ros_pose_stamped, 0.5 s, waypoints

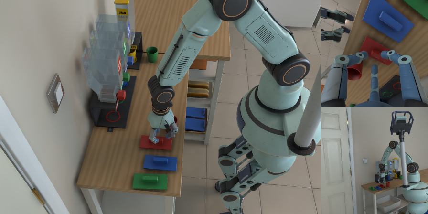R 395 150 887, 1 1 -100, 100 0 1, 36, tips 0 -26 146, 22 13 147, -22 13 147. Base. Camera 317 843 1878, 7 -64 -76, -99 -10 -1
pose: {position: {x: 0.3945, y: 0.1501, z: 0.8868}, orientation: {x: 0.708, y: 0.707, z: 0.005, w: 0.001}}
gripper: {position: 0.0359}
thumb: {thumb_x: 0.0000, thumb_y: -0.0265, thumb_z: 0.1465}
index: {index_x: 0.0224, index_y: 0.0129, index_z: 0.1470}
middle: {middle_x: -0.0222, middle_y: 0.0128, middle_z: 0.1468}
base: {forward: 0.0000, left: 0.0000, turn_left: 0.000}

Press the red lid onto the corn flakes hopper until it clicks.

pose: {position: {x: 0.3945, y: 0.1487, z: 0.8494}, orientation: {x: 0.707, y: 0.707, z: 0.004, w: 0.000}}
gripper: {position: 0.0364}
index: {index_x: 0.0227, index_y: 0.0131, index_z: 0.1471}
middle: {middle_x: -0.0225, middle_y: 0.0130, middle_z: 0.1469}
base: {forward: -0.0004, left: 0.0002, turn_left: 0.000}
